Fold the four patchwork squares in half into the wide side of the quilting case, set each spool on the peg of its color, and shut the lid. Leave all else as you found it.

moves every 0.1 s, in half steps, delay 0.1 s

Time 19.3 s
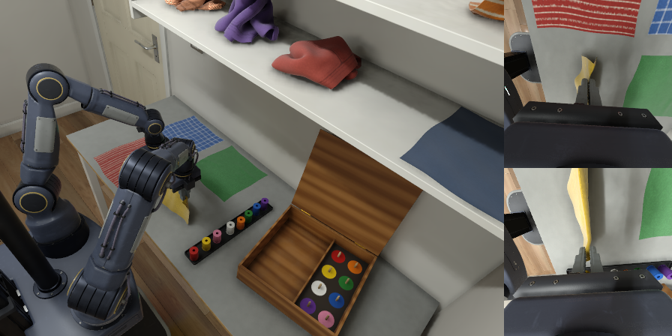C545 R460731437500600499576501565008e452632370 L433731469501600500576499565002e373628443

R491456505500516500500 L510458520501516502500
R489458505500520500500 L513458523501520502500
R488458508500522500500 L514458527500522500500
R486458510500524500500 L517458528500524500500
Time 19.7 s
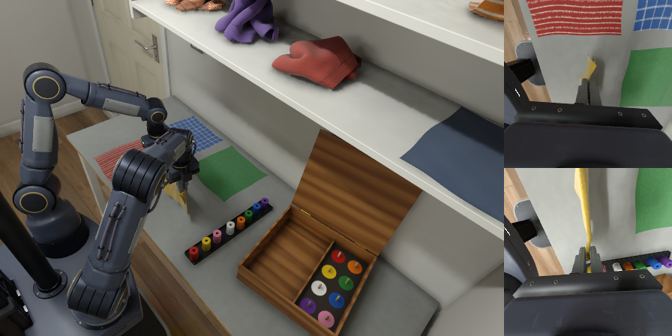C545 R459722438500600500583501556008e450630367 L435722473500600500583500556002e371628444

R485456513500526500500 L517458530500526500500
R484456511500528500500 L519456530500528500500
R483458513500528500500 L521458529500528500500
R483462513500528500500 L521462527502528499500
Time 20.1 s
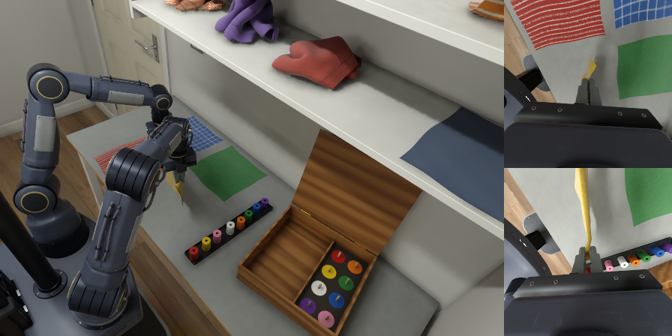C545 R456713440499600500591501540008e447629367 L439713479500600500591500540002e372629446

R484468515500526500500 L521468527502528499500
R484470515500526500500 L522470527500526500500
R482476516500526500500 L522476525500526500500
R480480518500528500500 L521480523500528500500
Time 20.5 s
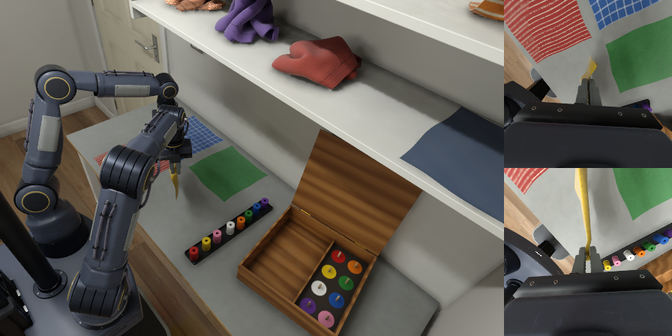C545 R452706444499600500598501522008e444628368 L443706485500600500598500522002e376631448

R480486518500528500500 L521486523500528500500
R483490520500526500500 L521490523500526500500
R481494520500526500500 L523494520502526499500
R481498520500528500500 L522496519502526499500
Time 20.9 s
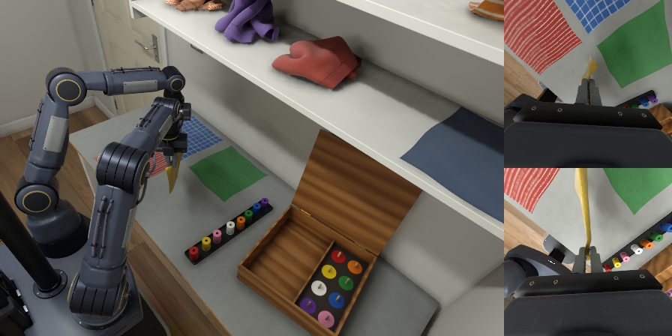C545 R449703448499600500600501502008e441629372 L448703491500600499600500502002e381634452

R481500522500528500500 L522498519500528500500
R482500524500526500500 L520500519500528500500
R484500523500526500500 L520500517500526500500
R483498522500524500500 L519498513502524499500
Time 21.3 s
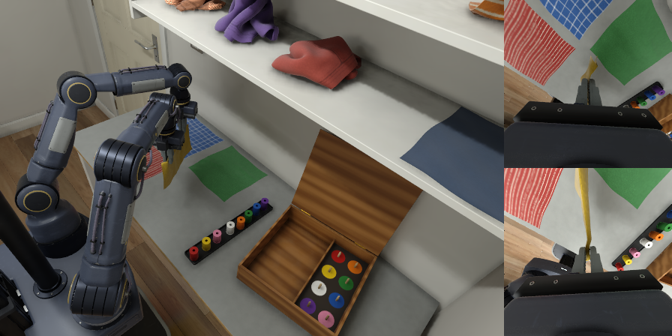C545 R445703453499600500598501483008e438631376 L453703495500600499598500483002e386638455

R487498519502522499500 L518498511502522499500
R488498516502518499500 L515498510500518500500
R491498513500514500500 L510498507500514500500
R493500510500512500500 L507498504499512498500
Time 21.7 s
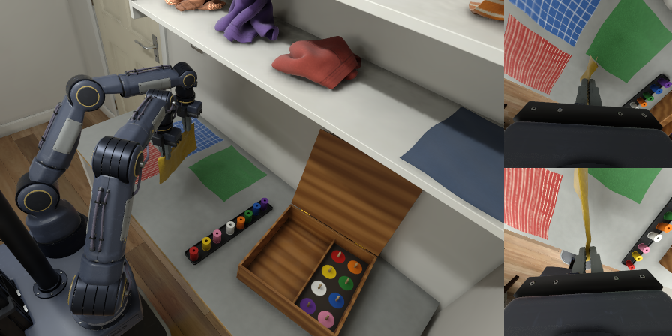C545 R442703458500600500594500467008e435633380 L456703498500600500594500467002e390642457

R493500506500508500500 L504498501
R495498504500504500500 L504500499500504500500
R498498501500502500500
hold
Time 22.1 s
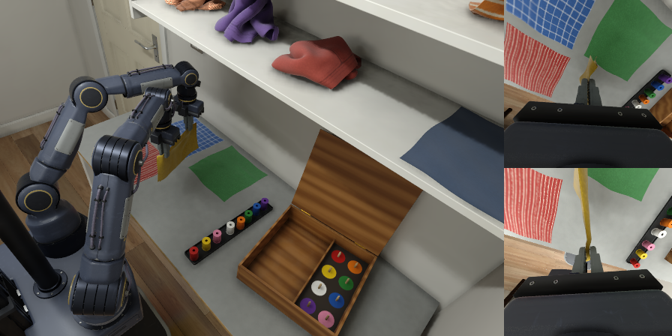C545 R441703460500600500592500461008e434634382 L458703499500600499592499462002e391643458

L499496498
hold
L499498498
hold
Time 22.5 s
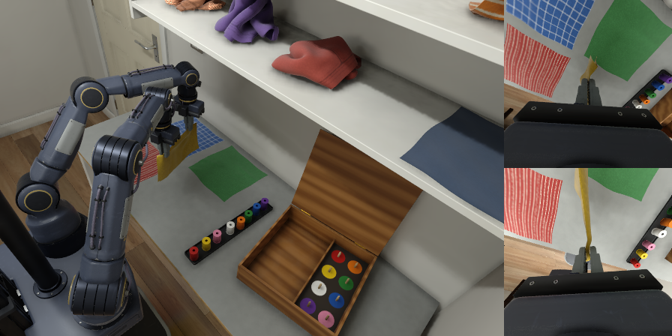C545 R441703460500600500592500461008e434634383 L458703499500600499592500461002e391644458

hold
hold
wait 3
B501497499
B503489495
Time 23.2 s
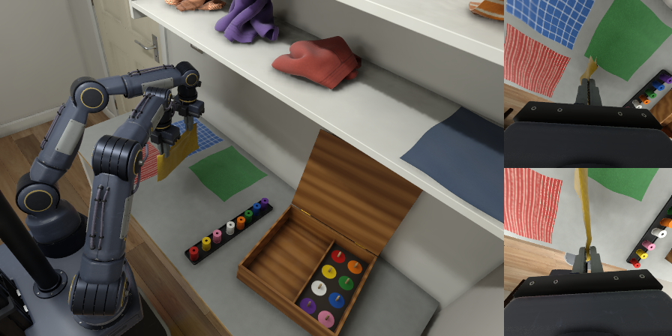C545 R441703460500600500592500461008e434634383 L458703499500600499592500461002e391644458

B506478490
B510467486
B513457482
B514449479
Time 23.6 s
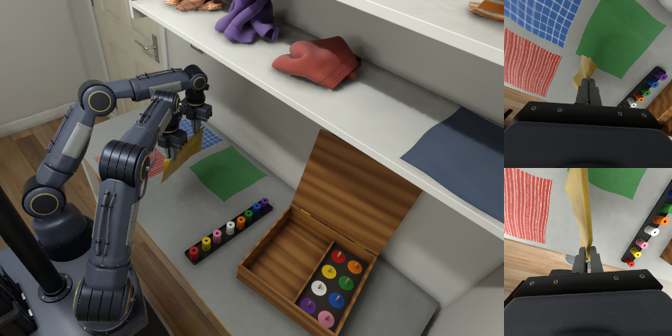C545 R450703454500600500591500459008e442634377 L468703493500600499591499459002e401644453

R499498496 B515442476
B517438474
B518435472
B518432470
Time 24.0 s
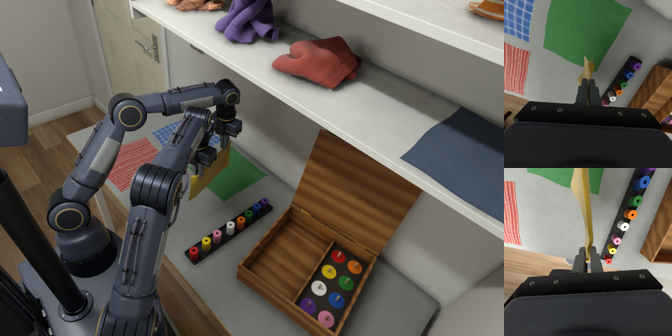C545 R477703436500600500588500453008e462634359 L497703473500600499588500453002e427644438

B518432471
B518433472
B517438473
B515445476
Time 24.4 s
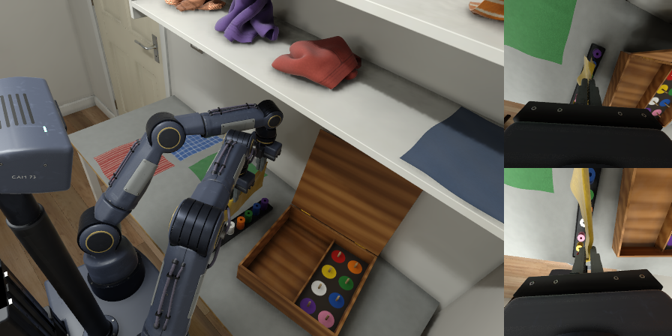C545 R506703411500600500584500445008e486634336 L530703447500600499584500446002e457644417

B513453480
B511461483
B509469486
B506480491
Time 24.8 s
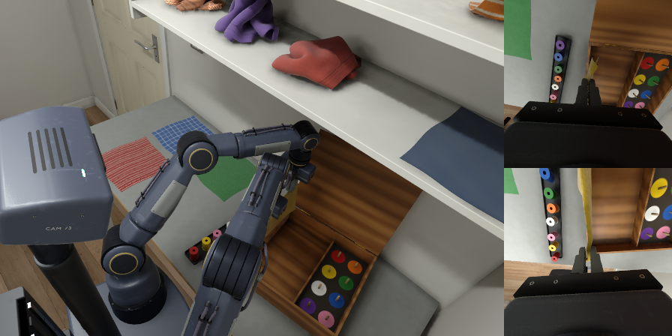C545 R527703391500600500580500440008e501634318 L552703426500600499581500441002e478644401

B503491497
hold
hold
hold
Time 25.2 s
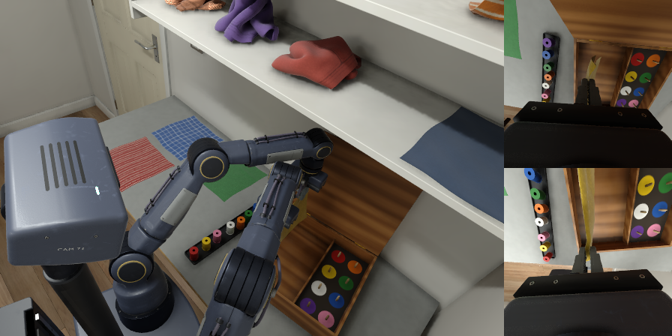C545 R532703386500600500579500439008e506634313 L558703420500600499580500440002e483644396

hold
hold
hold
hold
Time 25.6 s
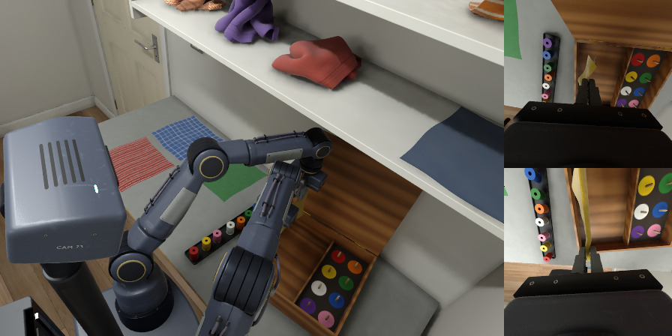C545 R532703386500600500579500439008e506634313 L558703420500600499580500440002e483644397

hold
hold
hold
hold
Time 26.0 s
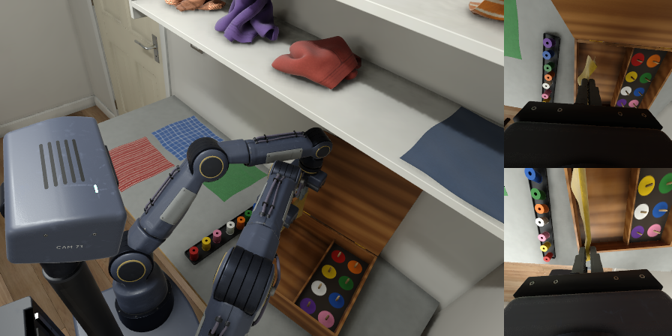C545 R532703386500600500579500439008e506634313 L558703420500600499580500440002e483644397

hold
hold
R498500499 L498500499
R496504499 L496504499
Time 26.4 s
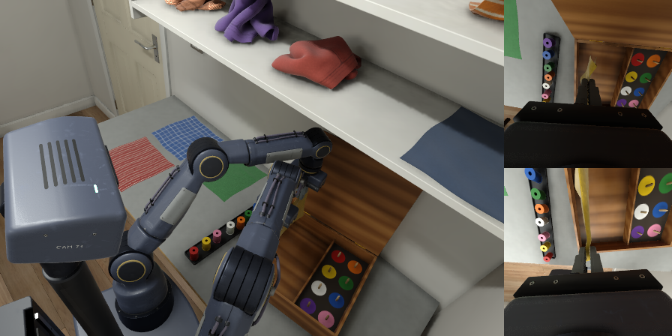C545 R532703386500600500579500439008e506634313 L558703420500600499580500440002e483644397

R494510500 L494508500
R493514498 L494514500
R491520498 L492520500
R492524500 L491524498
